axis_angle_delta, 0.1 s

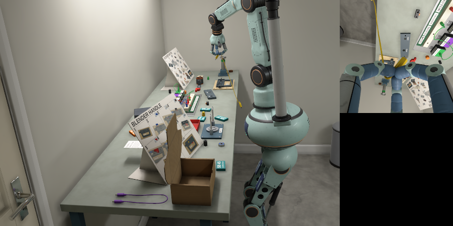R 262 -374 1195, 3 -35 -94, 96 -26 13, 1, tips 0 -10 133, 5 2 131, -8 5 134. Base. Camera 72 1833 1629, 22 -91 -34, -97 -21 -9

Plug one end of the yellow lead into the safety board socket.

position: 4.6 0.1 -3.1; rotation: -0.07 0.84 -0.54 5.6; gripper: 0.0; thumb: 0.0 0.6 -0.4; index: -0.5 -0.2 -0.3; middle: 0.8 -0.6 -0.7
base: 0.0 0.0 0.0
